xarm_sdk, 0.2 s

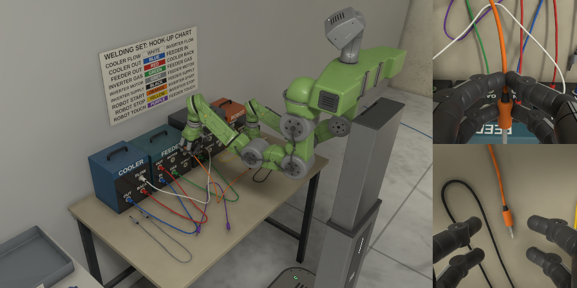R 506 -117 125, -1 -1 -100, 99 -12 -1, 44, tips 18 -30 147, 18 30 146, -18 30 146, -18 -30 146. L 555 273 289, 19 -1 -98, 0 100 -1, 0, tips 19 6 147, 18 -6 147, -18 -12 145, -18 13 146. Base. Camera -481 1263 1227, 56 -63 -53, -74 -67 1
right.set_servo_cartesian([505.9, -116.9, 124.7, -179.5, 0.5, 83.0])
right.set_gripper_position(297)
right.move_thumb(18.3, -29.8, 146.8)
right.move_index(18.4, 30.2, 146.4)
right.move_middle(-18.4, 30.2, 146.4)
right.move_ring(-18.4, -30.2, 146.4)
left.set_servo_cartesian([554.7, 273.4, 289.0, -179.7, 10.9, 179.9])
left.set_gripper_position(0)
left.move_thumb(19.5, 5.8, 146.7)
left.move_index(18.4, -5.8, 146.5)
left.move_middle(-18.4, -11.7, 145.4)
left.move_ring(-18.4, 13.1, 145.6)
base.move(0.0, 0.0, 0.0)

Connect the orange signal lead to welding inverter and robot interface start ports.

right.set_servo_cartesian([511.8, -88.1, 90.1, -180.2, -0.2, 82.3])
right.set_gripper_position(296)
right.move_thumb(18.3, -30.7, 147.0)
right.move_index(18.4, 29.9, 146.3)
right.move_middle(-18.4, 29.9, 146.3)
right.move_ring(-18.4, -30.6, 146.8)
left.set_servo_cartesian([554.7, 273.3, 289.1, -179.6, 10.8, 179.9])
left.move_thumb(17.9, -22.7, 127.3)
left.move_index(18.4, 33.6, 116.7)
left.move_middle(-18.4, 25.9, 120.9)
left.move_ring(-18.4, -25.1, 121.0)
base.move(-0.1, 0.0, 0.0)
